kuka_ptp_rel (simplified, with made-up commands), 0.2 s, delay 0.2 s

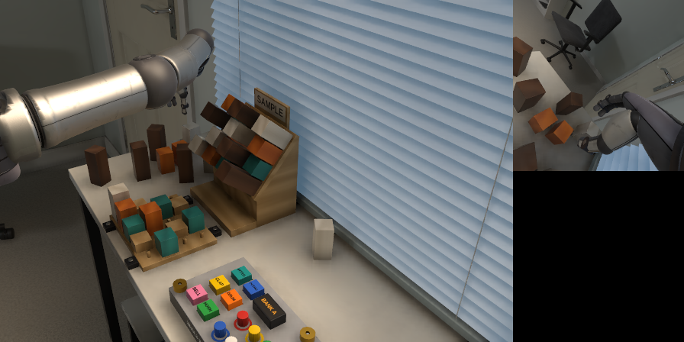R joints 93 -3 81 49 -54 -58 -51, 532 193 887, 0 0 -100, -6 100 0, 49, tips 12 8 104, 20 70 105, 5 70 105, -8 34 55. Torso joints 706. Base. Camera 53 -878 1390, 48 71 -51, 83 -56 0

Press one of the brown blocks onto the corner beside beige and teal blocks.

PTP_REL {A1 -2.55, A2 -0.77, A3 0.12, A4 -1.90, A5 -0.94, A6 0.77, A7 -1.62}
GRIP(49.4)
